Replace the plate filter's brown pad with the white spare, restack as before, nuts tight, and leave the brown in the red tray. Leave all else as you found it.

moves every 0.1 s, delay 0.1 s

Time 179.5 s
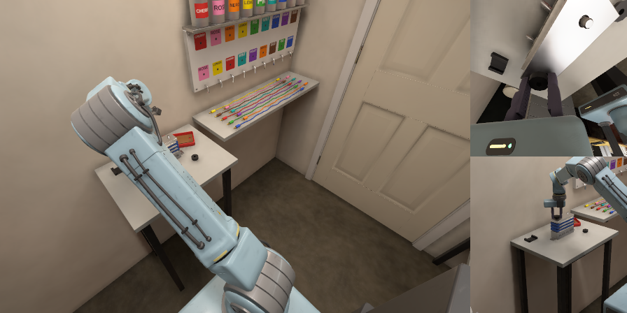C544 R424633400500600500600500503028e451555327

hold
hold
hold
R500500501500497500500e497503500
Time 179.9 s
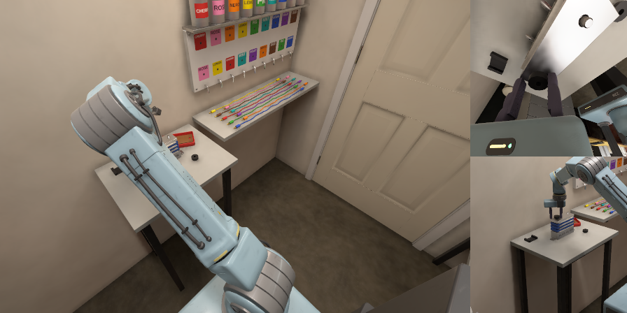C544 R424633399500600500600500504038e451555327

R501500503500486500500e496504500
R502500505500473500500
R501501507500459500500
R498500507500449500500
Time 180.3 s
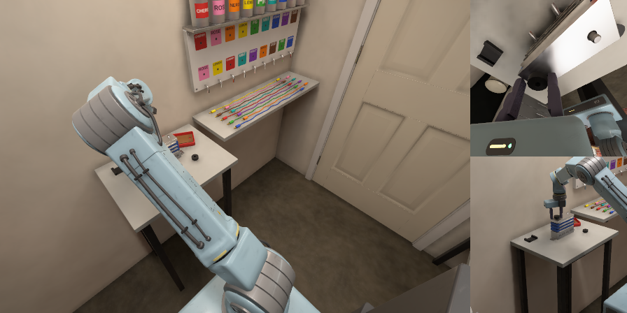C544 R424634401500600500591500542038e452555330

R495500507500446500500
R494500506500445500500
R493500504500445500500
R491500502500444500500
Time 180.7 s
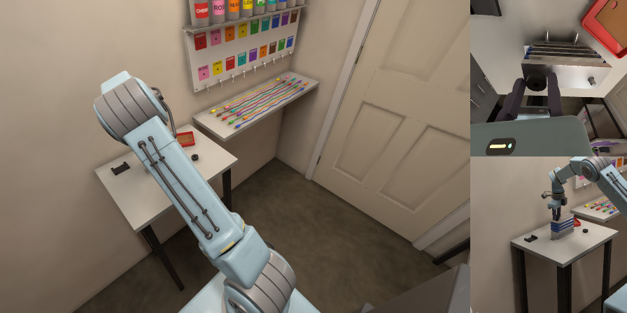C544 R422633404500600500529500596038e458555336

R491500501500445500500
R492500499500445500500
R492500497500445500500
R493500495500445500500
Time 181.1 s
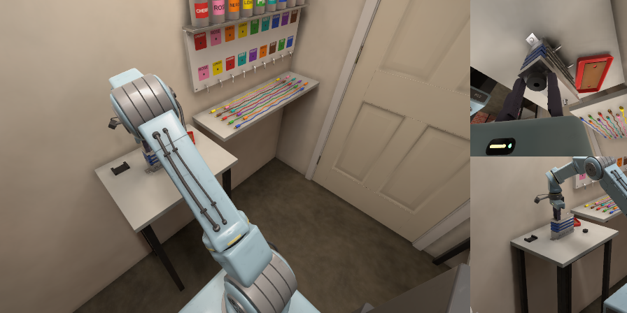C544 R418633403500600500448500585038e462555340

R494500494500445500500
R495499493500444500500
R497500492500445500500
R499500491500444500500
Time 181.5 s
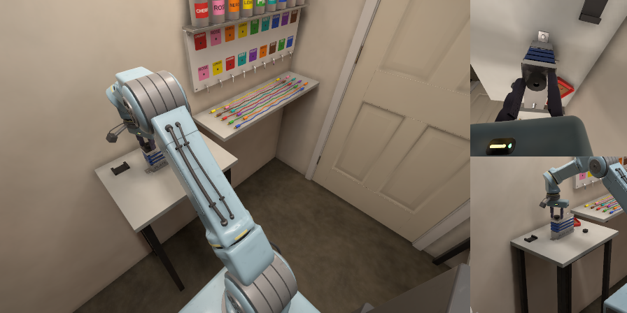C544 R416633400500600500402500518038e466554342

R501500491500444500500
R502500492500444500500
R504500493500445500500
R505500493501445500500
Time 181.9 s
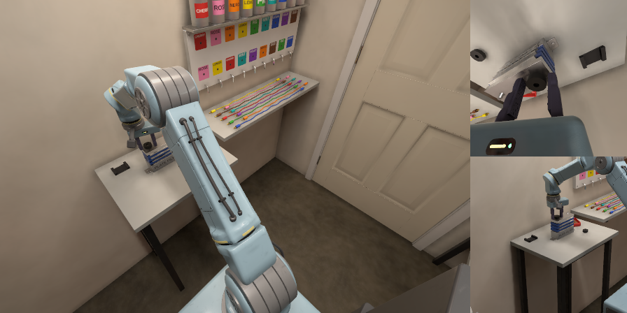C544 R417633397500600500422500438038e472552344

R507500494501445500500
R508500496500445500500e519498509
R509500499500445500500
R509500500500447500500
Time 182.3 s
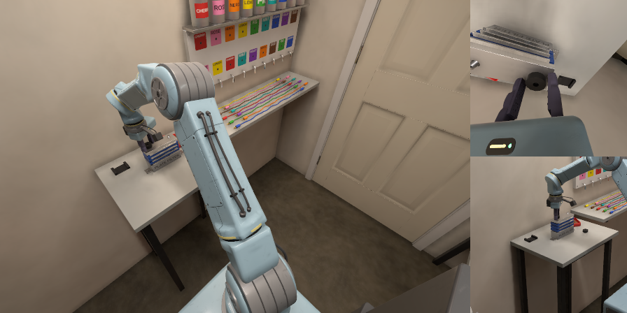C544 R420633395500600500494500400038e479550348

R507500501500447500500
R508501503500448500500
R507500504500449500500
R506499505500449500500
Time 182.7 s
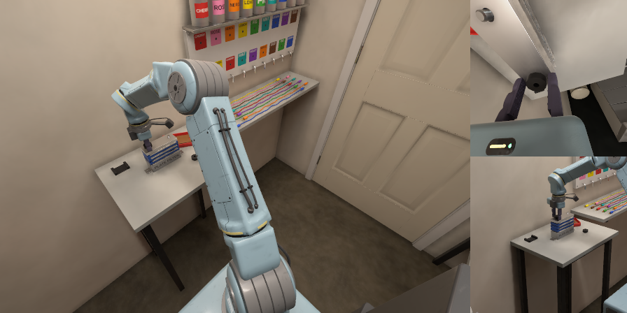C544 R423633396500600500567500426038e485551352

R504500507500449500500
R503501507500449500500
R502500507500450500500
R501500508500450500500e514515519
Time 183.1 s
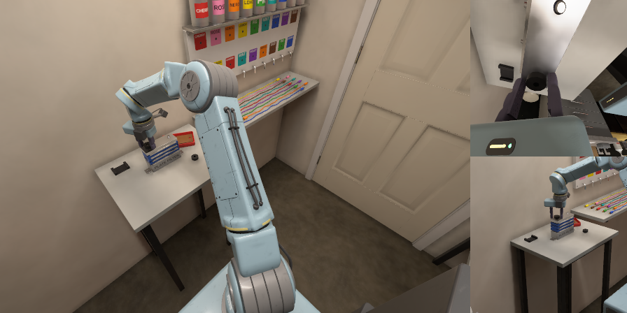C544 R425633400500600501600500495038e489554356

R499500507499454500500e517521524
R497500506499461500500e510517517
R495500502500472500500e501509507
R496500500500486500500
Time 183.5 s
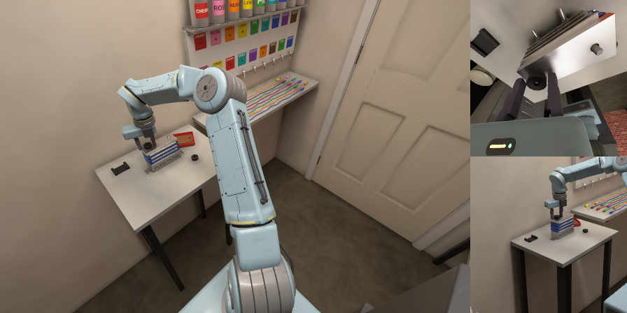C544 R424633402500600500586500551038e493561364

hold
hold
R500500500500500500462
hold
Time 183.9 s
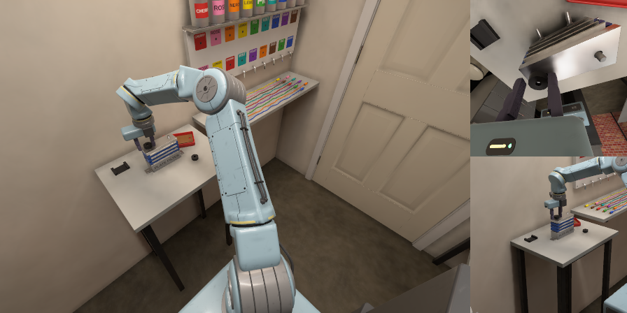C544 R424633402500600500585500553038e493561364

hold
hold
hold
hold
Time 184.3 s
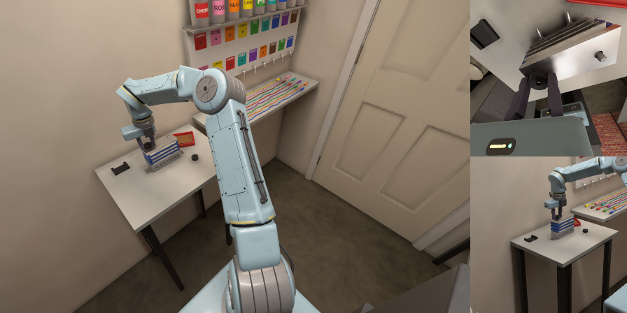C544 R424633402500600500585500553029e493561364

R500500500500502500500
R501500498500517500500e497494495
R501501496500535500500
R501501495500545500500e493488488
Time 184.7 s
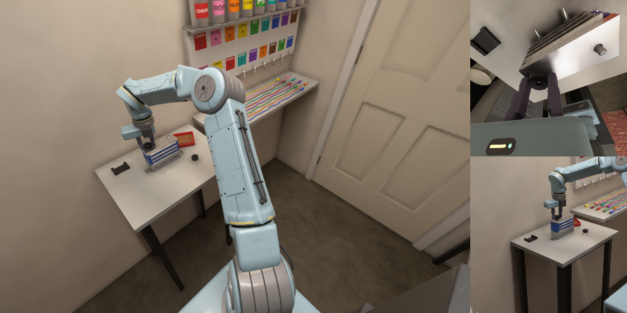C544 R424633401500600500596500529028e492559362

R500501494500548500500e492488487
R499501494500550500500e493491489
R498501494500550500500e493492490
R497501495500550500500e492493491
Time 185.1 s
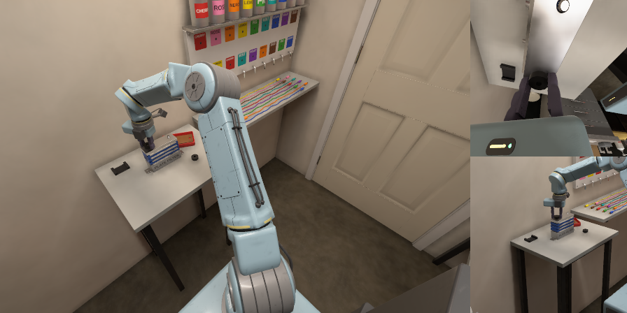C544 R424633398500600500590500456028e489555357

R496501496500550500500
R495501496500551500500
R495501497500552499500
R494501498500552499500
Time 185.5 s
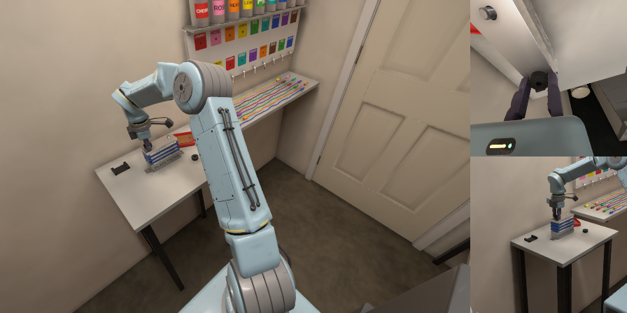C544 R421633396500600500532500405028e484552352

R494501499499552500500
R494501501499553500500
R494501502499555500500
R495501503499555500500e488502495
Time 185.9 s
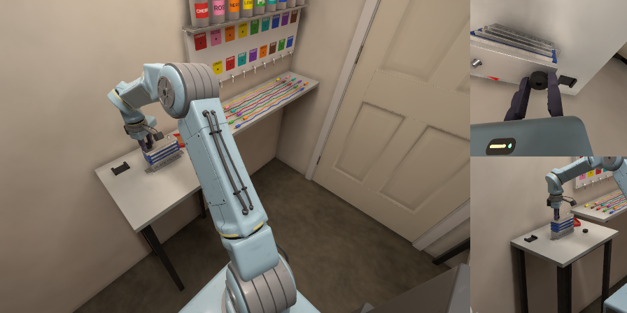C544 R419633397499600501454500411028e477551348

R495501504499554500500e488503496
R496501505499556500500e487503496
R498501505499556500500
R499501506499557500500
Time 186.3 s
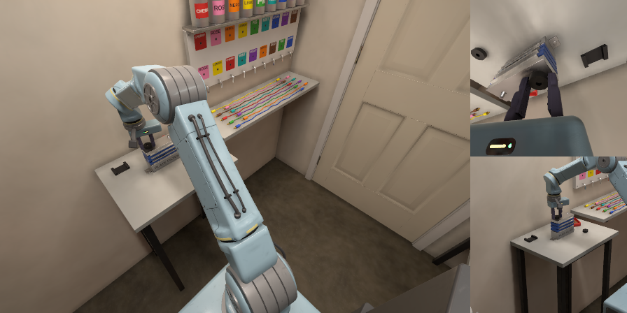C544 R417634399500600501403500476028e472552346

R500501506499558500500
R502501506499558500500
R503501505499557501500
R504501504499557501500
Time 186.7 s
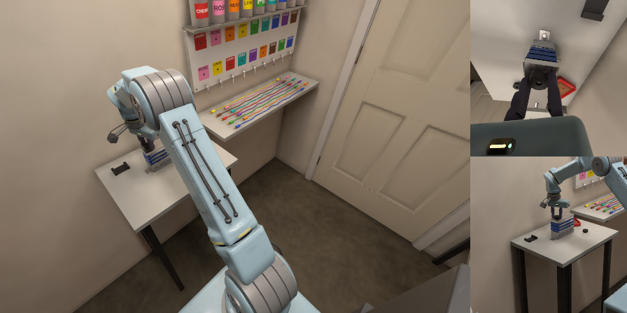C544 R418634402500600500419500558028e466554343

R505501503500558500500
R506501503500558500500
R507501502500557500500e493500493
R508501500500557500500
